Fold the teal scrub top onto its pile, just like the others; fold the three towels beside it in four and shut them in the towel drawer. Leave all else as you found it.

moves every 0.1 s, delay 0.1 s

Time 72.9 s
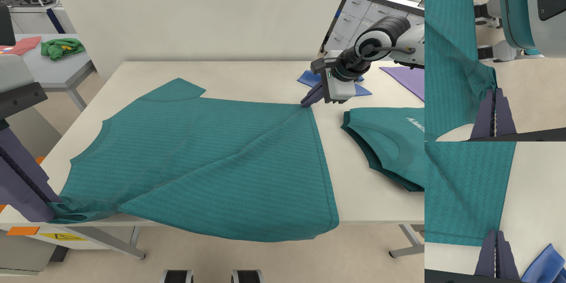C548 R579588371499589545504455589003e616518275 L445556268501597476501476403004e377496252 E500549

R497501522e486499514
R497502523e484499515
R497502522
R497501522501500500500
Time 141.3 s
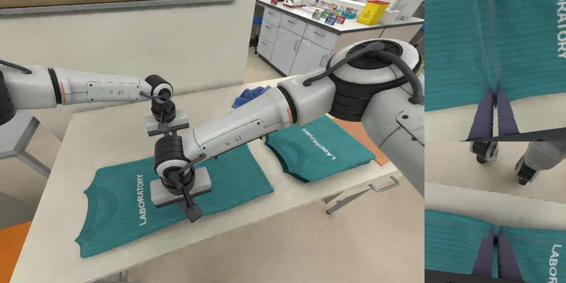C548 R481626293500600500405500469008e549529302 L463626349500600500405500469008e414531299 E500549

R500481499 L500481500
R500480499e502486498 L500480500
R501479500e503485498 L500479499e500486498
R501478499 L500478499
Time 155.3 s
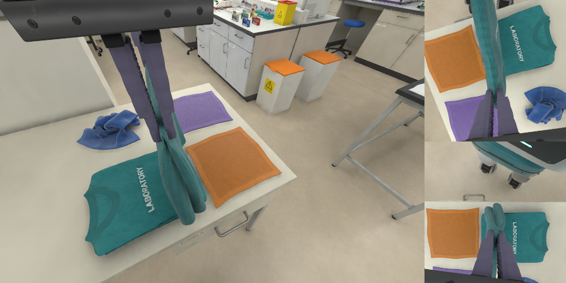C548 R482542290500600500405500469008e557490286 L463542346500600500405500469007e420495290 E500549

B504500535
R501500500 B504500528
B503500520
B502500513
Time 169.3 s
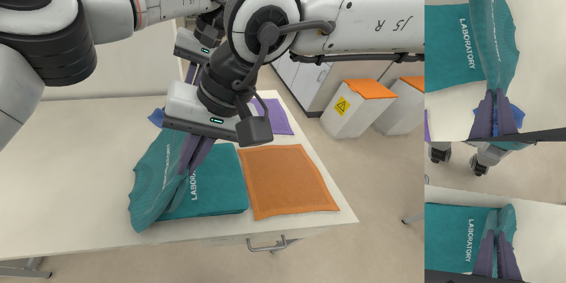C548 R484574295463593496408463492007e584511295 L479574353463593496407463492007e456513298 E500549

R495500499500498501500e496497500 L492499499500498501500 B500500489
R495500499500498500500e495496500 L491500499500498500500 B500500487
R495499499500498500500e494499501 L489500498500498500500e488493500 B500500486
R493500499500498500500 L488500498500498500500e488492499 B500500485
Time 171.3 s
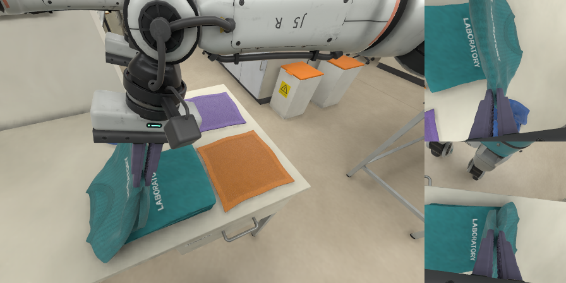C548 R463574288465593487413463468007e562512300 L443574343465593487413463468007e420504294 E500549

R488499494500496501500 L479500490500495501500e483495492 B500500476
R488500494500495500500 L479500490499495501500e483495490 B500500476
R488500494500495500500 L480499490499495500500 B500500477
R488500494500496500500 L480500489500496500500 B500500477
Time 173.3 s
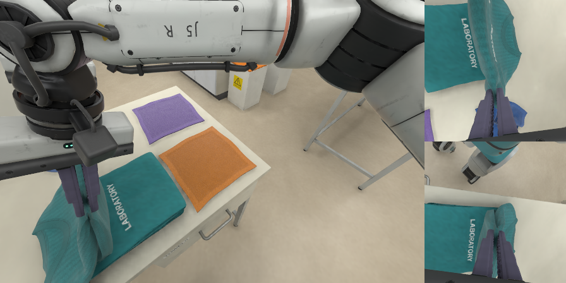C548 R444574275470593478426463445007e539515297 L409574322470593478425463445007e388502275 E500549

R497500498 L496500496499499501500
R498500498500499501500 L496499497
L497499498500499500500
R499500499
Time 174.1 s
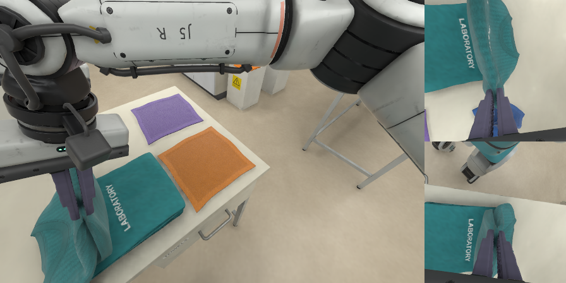C548 R442574274470593477427462444007e538515297 L407574321470593477426463444007e386503273 E500549

hold
hold
hold
hold
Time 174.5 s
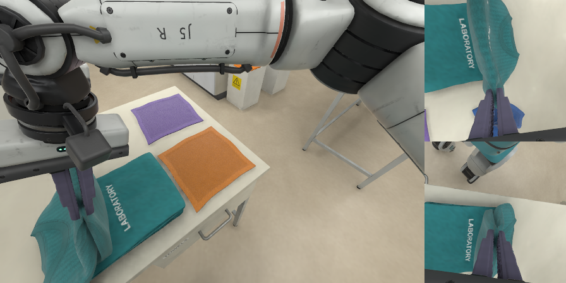C548 R442574274470593477427462444007e538515297 L407574321470593477426463444007e386503273 E500549

hold
hold
R501501501 L501501501
R503503502 L503503502
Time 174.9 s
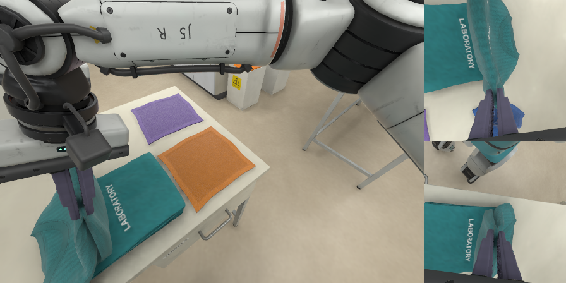C548 R443574274470593477427462444007e538515297 L407574321470593477426463444007e387503273 E500549

R505505504 L505505504
R507507506 L507507505
R509509507499500501500 L509509507499500501500
R511511508 L511511508
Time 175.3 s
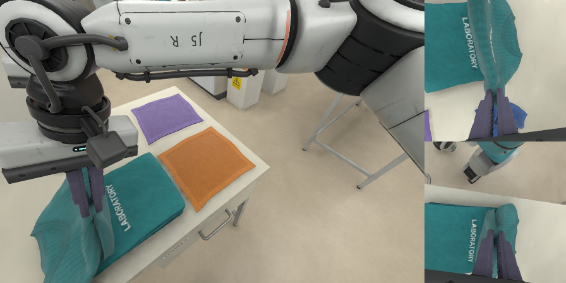C548 R445576276470592477427462444007e540516298 L409576323470593477427462444007e388503275 E500549

R513513510 L513513510
R513514510499499501500 L513515510500500501500
R514515510 L513516510
R515516512499500501500 L514516511499500501500
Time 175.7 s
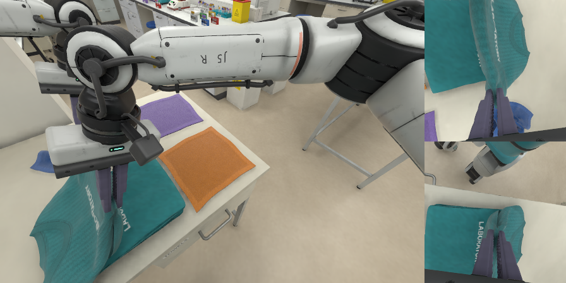C548 R451583281468592476428460443007e548522301 L415583327469592476427461444007e395506283 E500549

R514517511 L514516511499500501500
R514517511499500501500 L514517511499500501500
R513517510499500501500 L513517510499500502500
R512516510499500502500 L512517510499500502500
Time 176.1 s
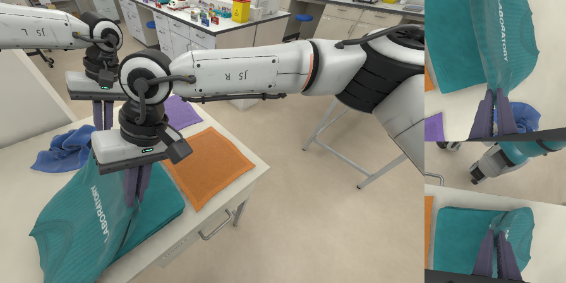C548 R457590286467591474428458444007e553526302 L421590332467591474428458444007e401509288 E500549

R511516509499500502500 L511516509499500502500
R511516508498500502500 L510516508499500502500
R509516507 L509516507499500502500
R508515506498500502500 L508515506499500502500
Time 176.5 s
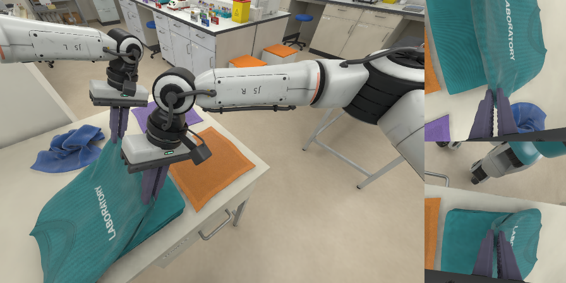C548 R462598289465589472430455445007e561533303 L426598336464589472430455445007e410515295 E500549

R507515506498500502500 L507515506498500502500
R507515506498500502500 L507515505498500502500e518510509
R506515505498500503500 L506515505498500502500
R506515504498500503500e509509499 L506515504499500503500
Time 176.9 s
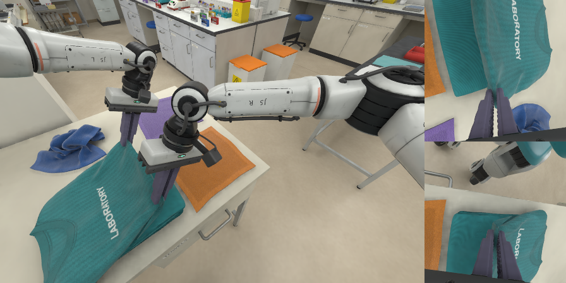C548 R465603292462587470431451446007e564538303 L429603338462587470431451446007e416519298 E500549

R506515504498500503500e508508499 L505515504498500503500
R505514504498501503500e509513498 L505515504498500503500
R504515504498501503500 L504515503498500503500
R504515504498500503500 L504515503498501503500
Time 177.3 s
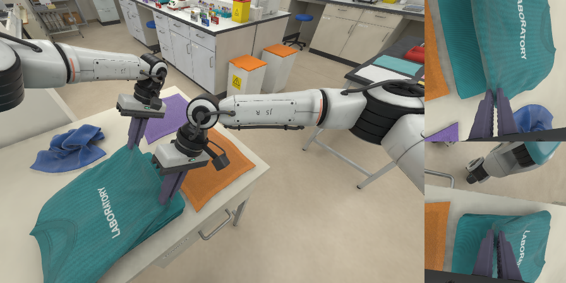C548 R467611294457584467434446448007e569545302 L431611340458584467434446448007e425527302 E500549

R504516503498500503500 L504515503498501503500
R504515503498500503500 L504514503498500503500
R504513503498500503500 L504513503498500503500
R503511502498500503500 L503513503498500503500
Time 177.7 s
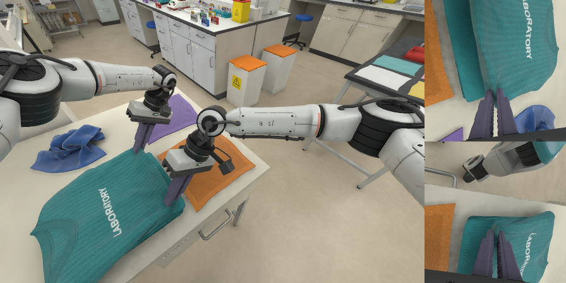C548 R469617295454582464436442450007e571549301 L433617341454582464436442450007e430532303 E500549

R502510502498500502500 L502511502
R502509502 L501509502499500502500
R501506501499500501500 L501506501
R501504501 L501504500499500501500
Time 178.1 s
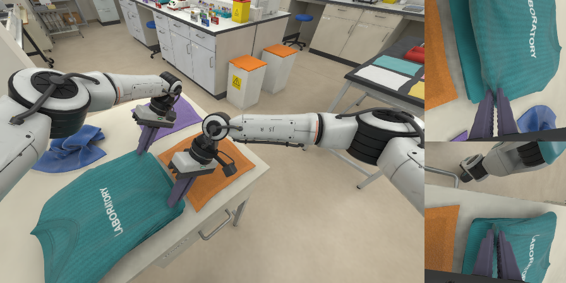C548 R470621295452580463437439451007e573554300 L433621342452579463438439451007e437539303 E500549

hold
hold
L500500500
hold
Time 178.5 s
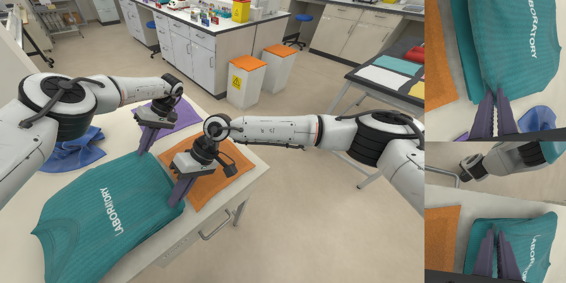C548 R470622296452579462438439451007e573555299 L434622342451579462438438451007e438541303 E500549

hold
E502501
E519504
E548510
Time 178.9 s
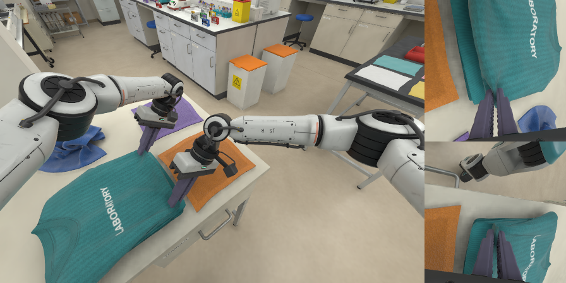C548 R470622296452579463437439452007e574555299 L434621342451579463438438452007e439541304 E500549

E578515
E595519
E591518
E565513
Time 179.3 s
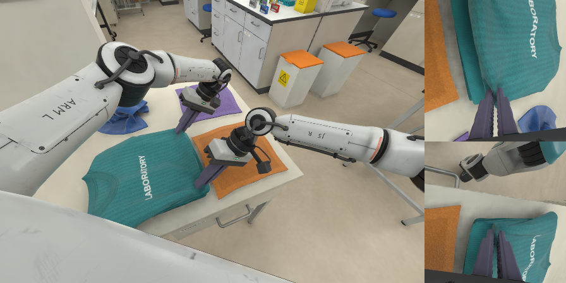C552 R492620302442579480425439474007e591553273 L473620358442579480426438474007e465539320 E519552

hold
R500500500500500501500
hold
hold
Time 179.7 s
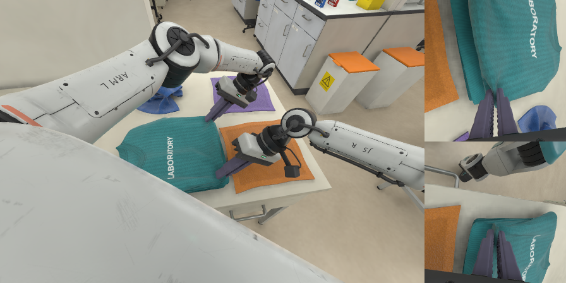C554 R504620303439579490422438487007e597553257 L495620361439579490422438487007e480539324 E529554

hold
hold
hold
hold
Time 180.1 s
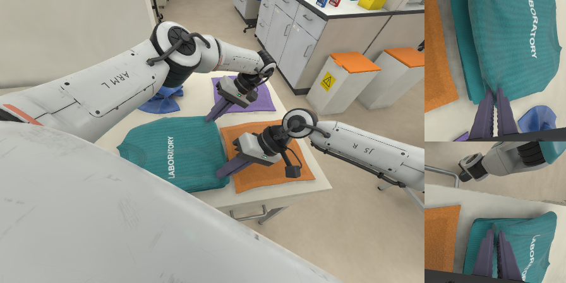C554 R504620303439579490422438487007e597553256 L495620361439579490422439487007e480539324 E529554

hold
hold
R501500500 L501501500
R502501500 L502502500
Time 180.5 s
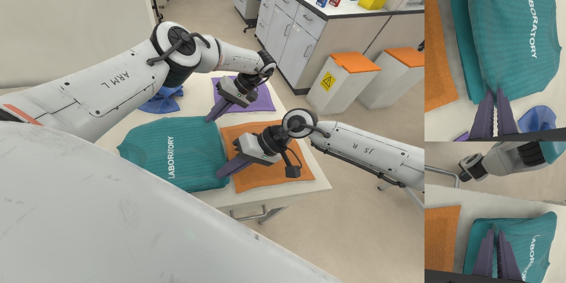C554 R504620303439579490422438487007e597553256 L495620361439579490422439487007e480539324 E529554

R504502500 L503502500
R505503501 L505503501
R505504501 L506504501
R505504501 L505504501
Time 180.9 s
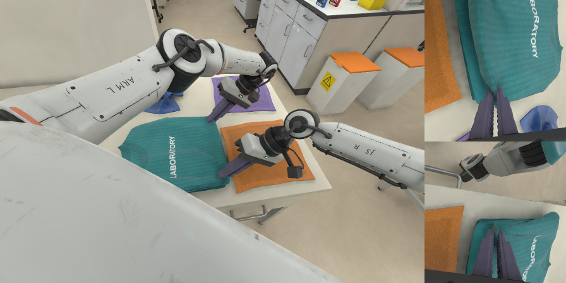C554 R506621303439579490422438487007e598554256 L496621361439579490422438487007e483541323 E529554

R505503501 L504503501
R505502501 L504502501
R503502501
hold
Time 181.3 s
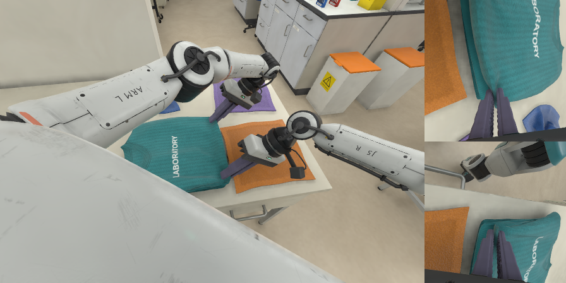C554 R508622303439579490423438487007e598554255 L498622361439579490422438487007e486545320 E529554

L499501500
hold
hold
hold
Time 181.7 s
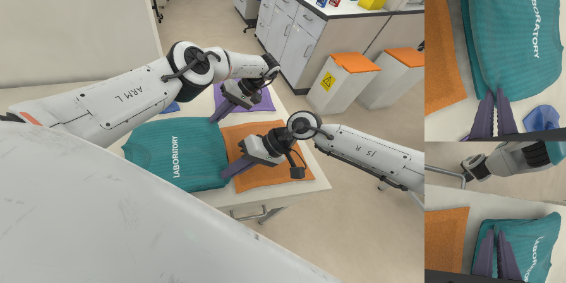C554 R508622303439579490423438487007e598555255 L498622361439579490422438487007e486545320 E529554

hold
R500500500500500500519 L500501500500500500519
hold
L500501501
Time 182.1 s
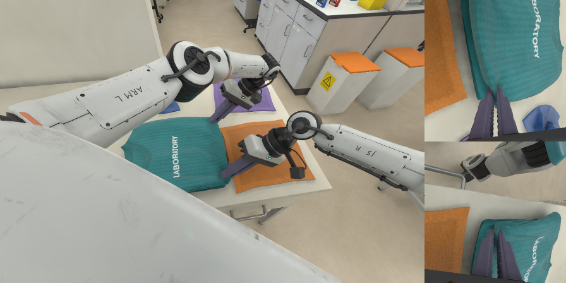C554 R508622303439579490423438487007e598555255 L498622361439579490422438487007e486544320 E529554

hold
hold
R500500500
hold
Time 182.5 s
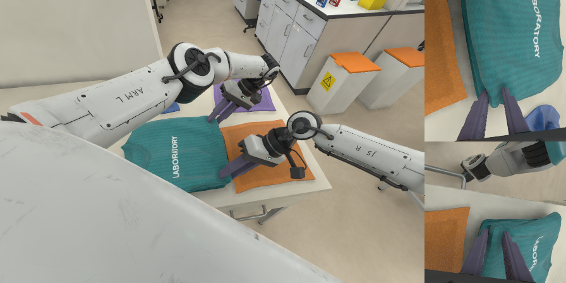C554 R508622303439579490423438487026e598555255 L498622361439579490422438487026e486545320 E529554

hold
hold
hold
hold
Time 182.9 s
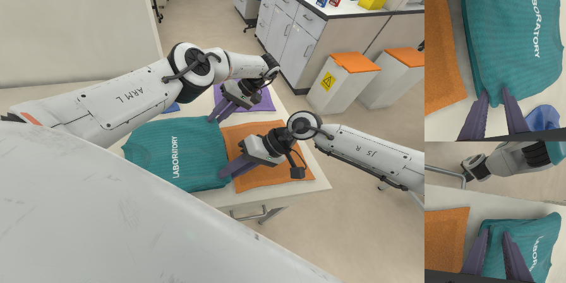C554 R508622303439579490423438487026e598555255 L498622361439579490422438487026e486545320 E529554

hold
hold
hold
hold
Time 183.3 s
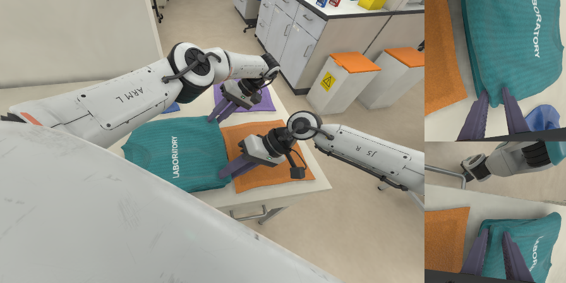C554 R508622303439579490423438487026e598555255 L498622361439579490422438487026e487545320 E529554

hold
hold
hold
hold
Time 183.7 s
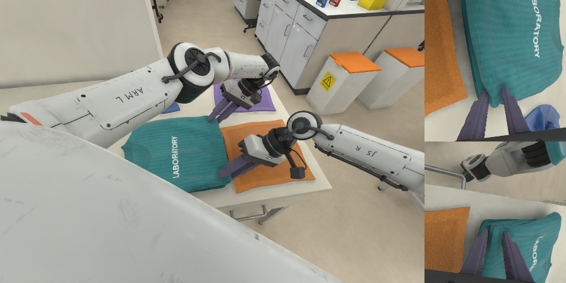C554 R508622303439579490423438487026e598555255 L498622361439579490422438487026e487545320 E529554

hold
hold
hold
hold
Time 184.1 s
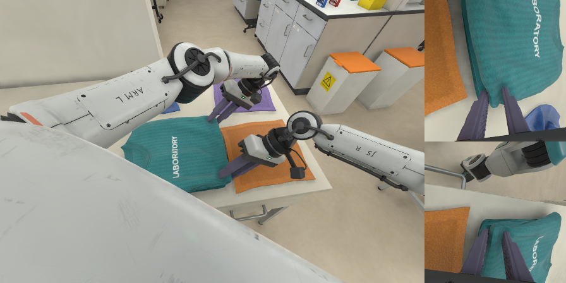C554 R508622303439579490423438487026e598555255 L498622361439579490422438487026e486545320 E529554

hold
hold
hold
hold
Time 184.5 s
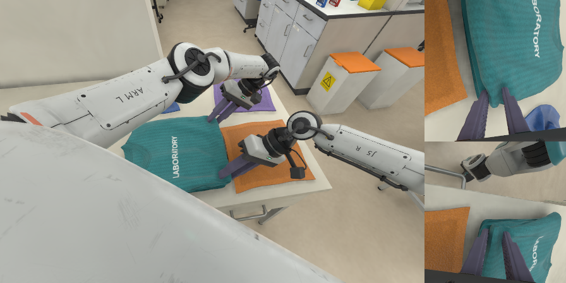C554 R508622303439579490423438487026e598555255 L498622361439579490422438487026e486545320 E529554

hold
hold
hold
hold
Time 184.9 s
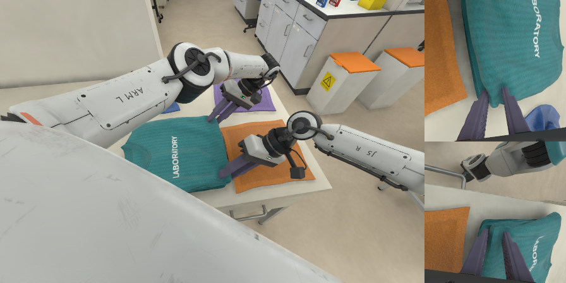C554 R508622303439579490423438487026e598555255 L498622361439579490422438487026e486545320 E529554

hold
hold
hold
hold
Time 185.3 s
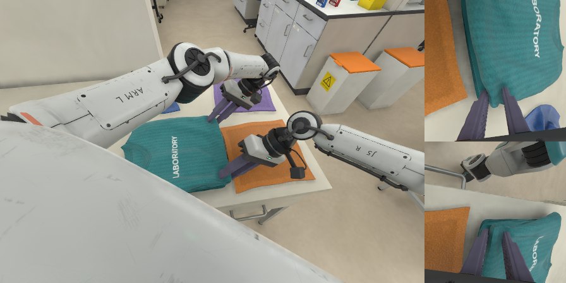C554 R508622303439579490423438487026e598555255 L498622361439579490422438487026e486545320 E529554

hold
hold
hold
hold
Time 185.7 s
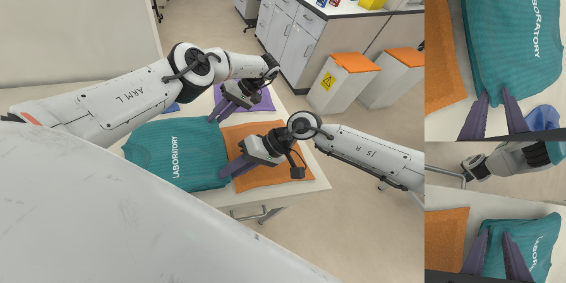C554 R508622303439579490423438487026e598555255 L498622361439579490422438487026e486545320 E529554

hold
hold
hold
hold
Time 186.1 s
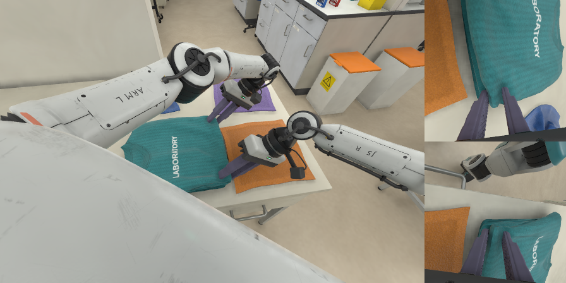C554 R508622303439579490423438487026e598555255 L498622361439579490422438487026e486545320 E529554

hold
hold
hold
hold
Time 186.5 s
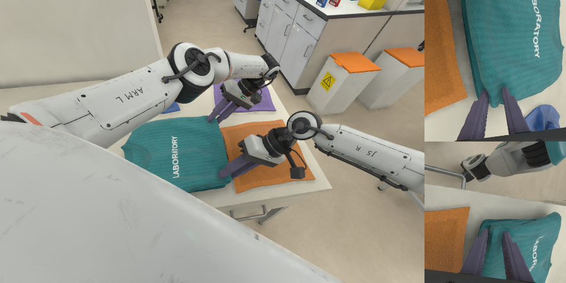C554 R508622303439579490423438487026e598555255 L498622361439579490422438487026e486545320 E529554

hold
hold
hold
hold
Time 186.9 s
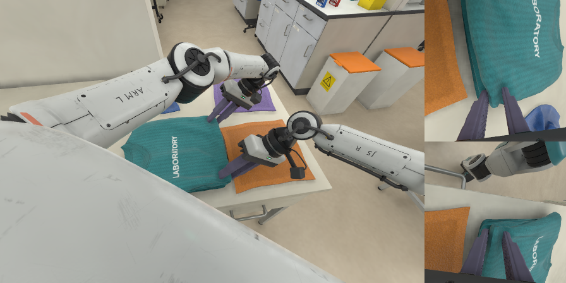C554 R508622303439579490423438487026e598555255 L498622361439579490422438487026e486545320 E529554

hold
R501500500 L501500500
R502500501500500499500 L502500500
R503500501 L504501500500500499500
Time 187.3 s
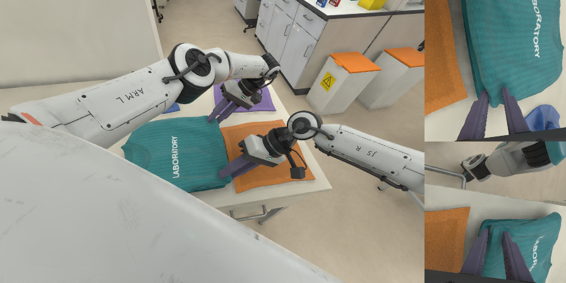C554 R508622303439579490422438487026e598555255 L498622361439579490422438487026e487545320 E529554

R506500501500500498500 L506501501500500498500
R508500501500500497500 L508500501500500497500
R509500501501500496500 L509500501501500496500
R510500501501500495500 L510500502501500495500
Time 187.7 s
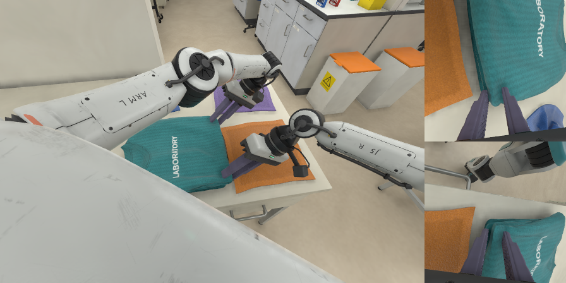C554 R511622304442581490420441487026e599553255 L501622362442581490420441487026e488546318 E529554

R510500502501500495500 L510500502501500495500
R510500502501500495500 L511500502501500495500
R509500501501500495500 L510500502501500494500
R508500501501500494500 L508500502501500494500
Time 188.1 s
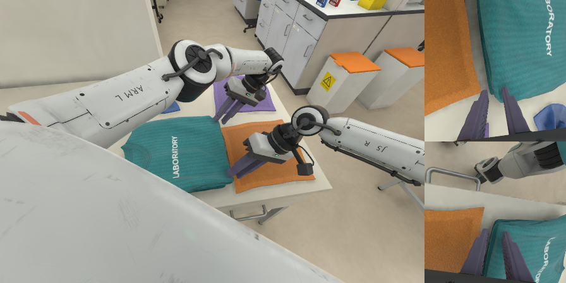C554 R515622305448585492416448486026e599550255 L506622362448585492416448486026e487544320 E529554

R506499501501500494500 L505499502501500494500
R504497501501500494500 L504497501501500494500
R503492501501500493500 L503491500501500493500e477485515
R502486500501500492500e495477508 L502486500501500492500e472480516
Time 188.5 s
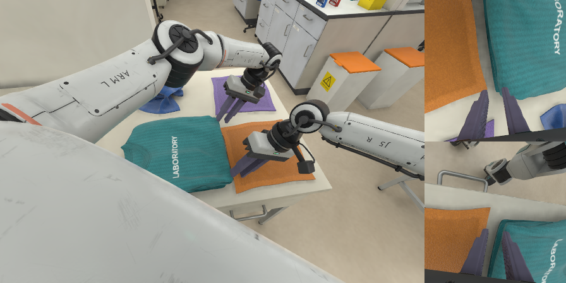C554 R518621305456590493412456485026e599546256 L508621363456590493412456485026e482538324 E529554

R502480500501500491500 L502480501501500491500
R501476500501500490500 L502476500501500490500
R501476500501500491500 L502475499501500491500
R501475500501500492500 L501475500501500491500
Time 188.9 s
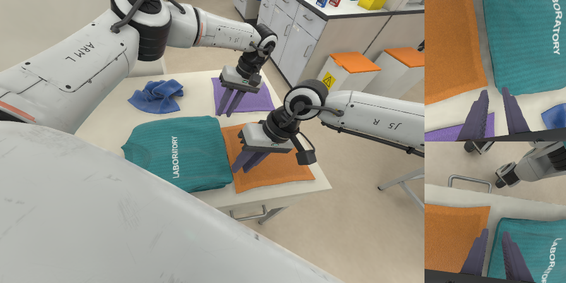C554 R519612305469595495406469485026e596536260 L509612363469595495406469485026e469528329 E529554

R501478500501500493500 L501479500501500493500
R501483500501500494500 L501483500501499495500
R501491500 L501491500500499497500
hold
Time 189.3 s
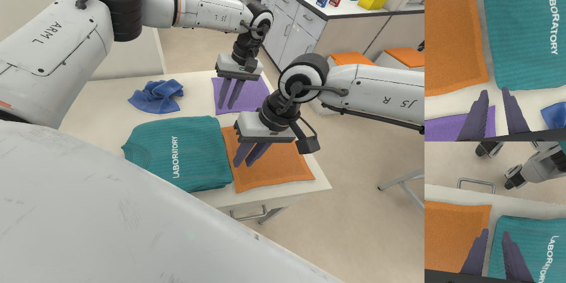C554 R519604305479598497404478484026e593527262 L510604363478598497404478484026e460521331 E529554

hold
hold
L500500500
B500500498
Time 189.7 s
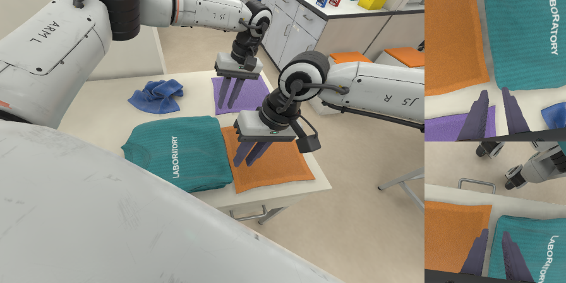C554 R519604305479598496404478484026e593527262 L509604363479598496404479484026e459521331 E529554

B500500492
R500500500 B500500483
B500500473
L501500500 B500500465
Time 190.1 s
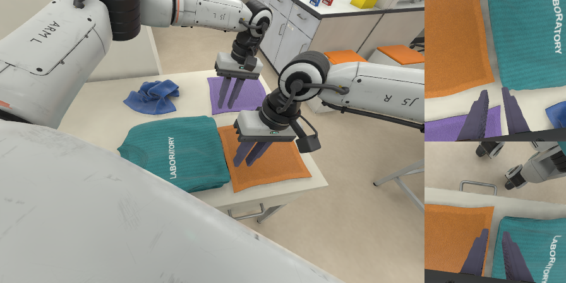C554 R519604305479598496404478484026e592527263 L510604363479598496404478484026e458521331 E529554

R501500500 B500500457
L501500500500501500500 B500500449
B500500442
B500500436
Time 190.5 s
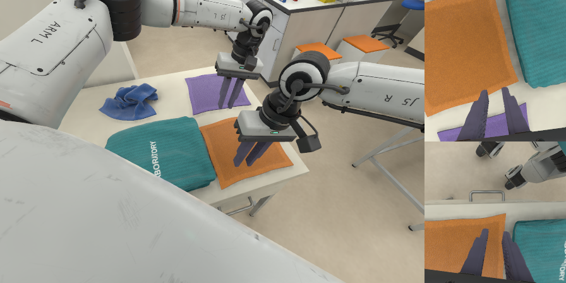C554 R519604305479598496404478484026e593527262 L510604363479598496404478485026e460521331 E529554

B500500431
L501500499 B500500426
B500500423
R501500499 B500500421
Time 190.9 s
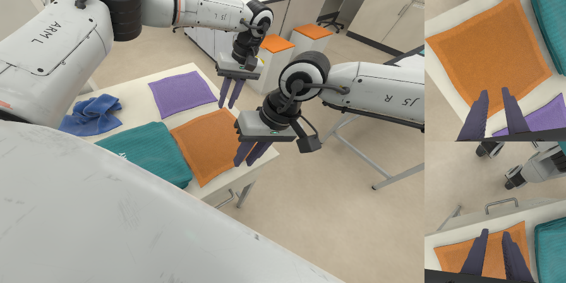C554 R519604305479598497404478484026e591527265 L510604363479598496404478485026e456521330 E529554

B500500420
B500500419
B500500420
B500500422
